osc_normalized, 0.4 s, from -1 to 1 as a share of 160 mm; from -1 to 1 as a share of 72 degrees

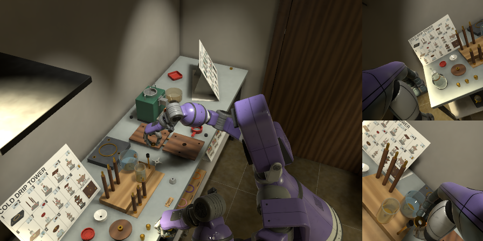R 579 -314 228, 0 0 -100, 100 -5 0, 18, tips 15 30 125, 23 64 126, 6 62 126, -10 43 56. L 416 252 385, 1 -1 -100, -99 15 -1, 43, tips 15 -18 124, 24 -75 126, 6 -76 125, -10 -40 66. Base. Camera 349 810 1313, 6 -77 -64, -100 -9 1

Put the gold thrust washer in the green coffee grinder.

[0.000, 0.000, 0.000, 0.000, 0.000, 0.000, 0.93, 0.000, 0.000, 0.000, 0.000, 0.000, 0.000, 0.000, 0.000, 0.000, 0.000, 0.000, 0.000, 0.000, 0.000, 0.000, 0.000, 0.000, 0.000, 0.12, 0.000, 0.000, 0.000, 0.000, 0.000, 0.000, 0.000, 0.000, 0.000, 0.000, 0.000, 0.000, 0.498, -0.341, -0.092]
